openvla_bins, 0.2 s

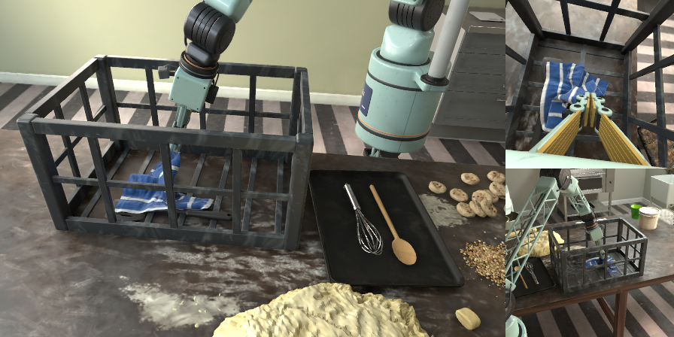R -212 -69 1041, -35 69 63, 11 -64 76, 1. Camera 691, 3 -81 -58

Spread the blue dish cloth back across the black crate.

160 128 143 133 131 127 0
